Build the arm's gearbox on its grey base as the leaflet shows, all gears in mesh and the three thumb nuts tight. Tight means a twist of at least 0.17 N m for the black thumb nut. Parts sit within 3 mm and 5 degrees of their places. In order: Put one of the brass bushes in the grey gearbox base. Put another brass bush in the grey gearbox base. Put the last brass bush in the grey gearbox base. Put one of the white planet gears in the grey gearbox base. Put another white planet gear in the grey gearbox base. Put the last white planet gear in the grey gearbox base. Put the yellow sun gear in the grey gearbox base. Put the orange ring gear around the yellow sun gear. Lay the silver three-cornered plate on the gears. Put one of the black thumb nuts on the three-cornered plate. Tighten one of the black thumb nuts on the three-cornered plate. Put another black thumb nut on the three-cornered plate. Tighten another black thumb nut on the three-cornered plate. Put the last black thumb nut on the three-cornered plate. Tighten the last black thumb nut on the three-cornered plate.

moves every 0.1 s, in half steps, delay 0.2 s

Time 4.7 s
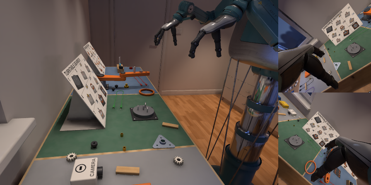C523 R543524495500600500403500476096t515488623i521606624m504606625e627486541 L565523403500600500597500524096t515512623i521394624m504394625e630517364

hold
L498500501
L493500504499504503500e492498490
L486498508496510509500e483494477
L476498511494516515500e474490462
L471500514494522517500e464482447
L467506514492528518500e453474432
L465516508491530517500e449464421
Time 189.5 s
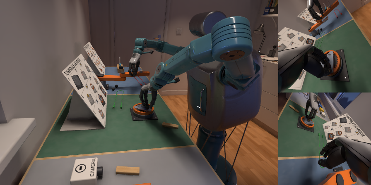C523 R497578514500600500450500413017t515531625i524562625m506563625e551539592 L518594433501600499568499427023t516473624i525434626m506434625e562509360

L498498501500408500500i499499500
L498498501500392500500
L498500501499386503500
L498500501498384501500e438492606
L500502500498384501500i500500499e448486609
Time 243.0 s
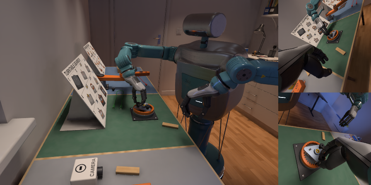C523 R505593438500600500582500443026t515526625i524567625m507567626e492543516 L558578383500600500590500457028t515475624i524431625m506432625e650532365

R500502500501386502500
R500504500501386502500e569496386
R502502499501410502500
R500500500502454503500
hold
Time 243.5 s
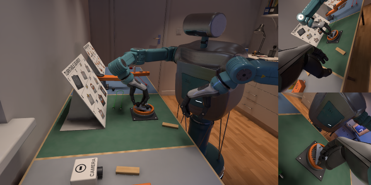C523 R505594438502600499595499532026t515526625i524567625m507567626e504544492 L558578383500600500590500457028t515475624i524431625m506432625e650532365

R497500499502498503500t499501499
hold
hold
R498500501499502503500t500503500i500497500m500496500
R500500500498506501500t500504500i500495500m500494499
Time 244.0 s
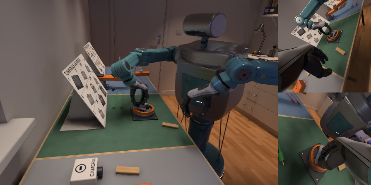C523 R505594438501600500586499550025t515526624i524567625m507567626e508544487 L558578383500600500590500457028t515475624i524431625m506432625e650532365

R500500500500514500500i500495500m500494499
R500500500500526500500t500499500i500495500m500496500
R498500501500562500500t501505499i500499499m500498499
R498502501500600500500t501510498i499498499m499496498e437500597
R498500501500620500500t502514496i499496498m499495497
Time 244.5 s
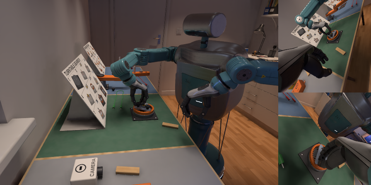C523 R505594437500600500591500541019t515527624i524562626m507562626e506544489 L558578383500600500590500457028t515475624i524431625m506432625e650532365

R498500501499624498500m499494498e445490627
R498500501497624499500i499494498m500492497
R501498502497622499500e474468610
R501498502497606499500e488448582
R500498500496590497500
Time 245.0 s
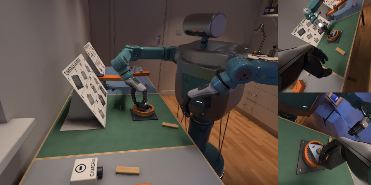C523 R505594438499600501577502436016t515531623i524562625m506563625e491540523 L558578383500600500590500457028t515475624i524431625m506432625e650532365

R498498501499582498500e508430527
R499498503499576498500
R499498503500570500500
R501500502500566500500e509472495
R501500502501570502500e497512495
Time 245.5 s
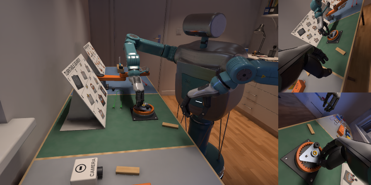C523 R505594437500600501516501401016t515531623i524562625m506562625e492526529 L558578383500600500590500457028t515475624i524431625m506432625e650532365

R499500503500584500500e491540484
R498500501500598500500
R498500501501610502500
R498498501502618503500t500510498
R498498501501624502500e535496394
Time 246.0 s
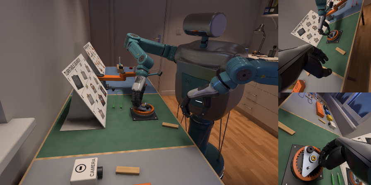C523 R505594437502600500448501415016t515531623i524562625m506563625e492527525 L558578383500600500590500457028t515475624i524431625m506432625e650532365

R499500503501626502500
R499498503502624503500e549500399
R501500502501622502500
R501498502501622502500
R501500502501620502500
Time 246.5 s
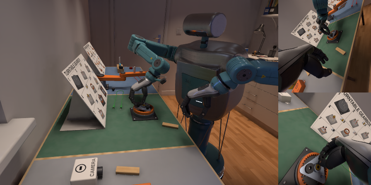C523 R505594437501600500402501519016t515530624i524561625m506561625e504528496 L558578383500600500590500457028t515475624i524431625m506432625e650532365

R501500502503582501500
R501498502501536502500
hold
hold
R501500502500494500500t500511497i499496499m500495498
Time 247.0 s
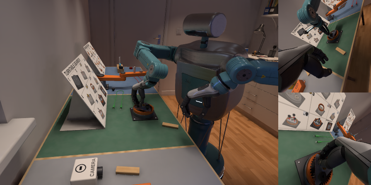C523 R505594437500600500438500578016t515530624i524561625m506561625e509534487 L558578383500600500590500457028t515475624i524431625m506432625e650532365

R501498502500482500500t500504499i500498500m500498499
R500496500500446500500t500499500i500501500m500501500e494450522
R498496501500408500500m500501500e485428543
R499496503500388500500t499498500i500501500m500501500
R501498502501386497500t499498500i500502500m500502500
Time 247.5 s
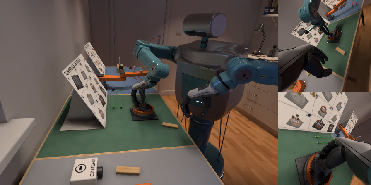C523 R505594437499600500421500561019t516529625i524563625m507562625e508526491 L558578383500600500590500457028t515475624i524431625m506432625e650532365

R500498500499386498500t499498500i500502500m500503500
R500498500499386498500
R501498502500386500500m500502500e461496595
R500500500500386500500i500501500
R500500500499388498500m500501500e472510593
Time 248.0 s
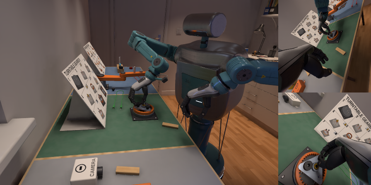C523 R505594438500600501407500463024t515526625i524565625m507565625e497522512 L558578383500600500590500457028t515475624i524431625m506432625e650532365

R500500500499392498500
R500500500499406498500
R498500501499418498500e493512536
R497500499499426498500e497506515
R497500499499428498500
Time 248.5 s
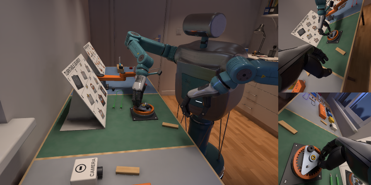C523 R505594438499600501475501403026t515526625i524566625m507567625e492525529 L558578383500600500590500457028t515475624i524431625m506432625e650532365

R499500498499430498500
R497500499500428500500t500501500
R500500500500420500500
R502500499500408500500i500501500e501552452
R500500500500396500500
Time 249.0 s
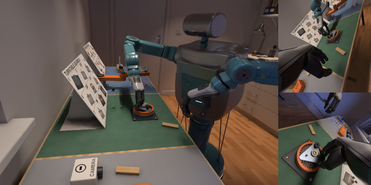C523 R505593438500600501539501408025t515526625i524566625m507567625e490536528 L558578383500600500590500457028t515475624i524431625m506432625e650532365

R500500500500390500500
R502502499500386500500e531520391
R502502499500386500500
R499502498501386502500
R500504500501386502500e571494385
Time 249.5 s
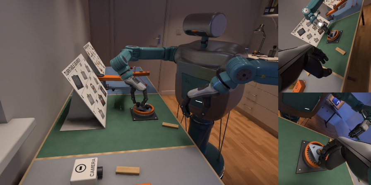C523 R505594438500600500595500469025t515527625i524567625m507567625e494544511 L558578383500600500590500457028t515475624i524431625m506432625e650532365

R502502499501406502500
R500498500502448503500
R498500501
hold
hold
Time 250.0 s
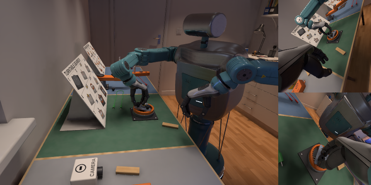C523 R505594438502600500587498550026t516526625i524567625m507567625e508544487 L558578383500600500590500457028t515475624i524431625m506432625e650532365

R500500500499504503500t500504500i500498500m500498500
R498500501499506503500t500506500i500496500m500495500
R498500501500512500500t500501500i500495500m500495500
R500500500500526500500i500495500m500495500
R500502500500562500500t500503499i500499500m500499499
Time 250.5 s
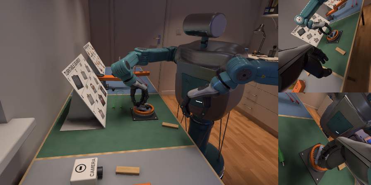C523 R505594438500600500587500548022t515528625i524565625m507565625e507543488 L558578383500600500590500457028t515475624i524431625m506432625e650532365

R498502501500600500500t501510498i500499500m500498499e438500594
R498500501500620500500t501514497i499498499m499496498
R498498501500624500500t503515496i499495498m499493497
R500498500499624498500e460482625
R500498500497622499500i499494498m500492497
